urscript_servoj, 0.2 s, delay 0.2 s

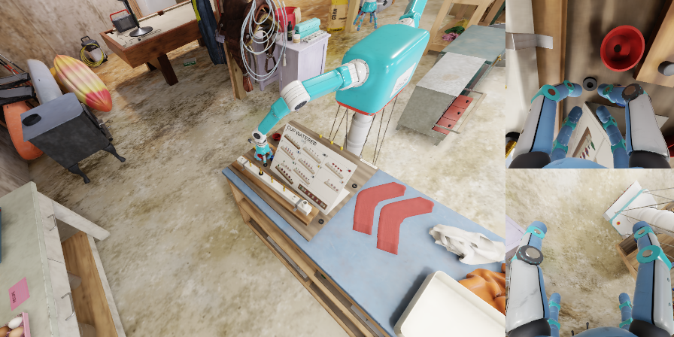R joints 71 98 -39 124 119 -105 -39, 309 -374 1256, 0 1 -100, 1 100 1, 126, tips 0 -73 123, 72 0 123, 0 72 123, -72 0 123. L joints 52 102 -109 89 -63 35 -54, 237 667 897, 1 0 -100, 82 -57 1, 33, tips 0 23 123, 22 0 123, 0 -23 123, -22 0 123. Torso joints 562. Base. Camera -416 1179 1849, 53 -34 -78, -67 -73 -14
servoj([1.2343, 1.7063, -0.6794, 2.1585, 2.0715, -1.8256, -0.6796]) # right
rq_move(0) # right
set_thumb([0.000, -0.073, 0.123]) # right
set_index([0.072, 0.000, 0.123]) # right
set_middle([0.000, 0.072, 0.123]) # right
set_ring([-0.072, 0.000, 0.123]) # right
servoj([0.9103, 1.7774, -1.8961, 1.5487, -1.0985, 0.6102, -0.9372]) # left
rq_move(189) # left
set_thumb([0.000, 0.023, 0.123]) # left
set_index([0.022, 0.000, 0.123]) # left
set_middle([0.000, -0.023, 0.123]) # left
set_ring([-0.022, 0.000, 0.123]) # left
set_torso([0.562])
set_base([0.000, 0.000, 0.0000])

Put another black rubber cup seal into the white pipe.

servoj([0.8377, 1.6899, -1.9008, 1.4853, -1.0505, 0.5323, -0.9659]) # left
rq_move(191) # left
set_index([0.023, 0.000, 0.123]) # left
set_middle([0.000, -0.022, 0.124]) # left
set_ring([-0.023, 0.000, 0.123]) # left
set_base([0.000, 0.000, -0.0002])
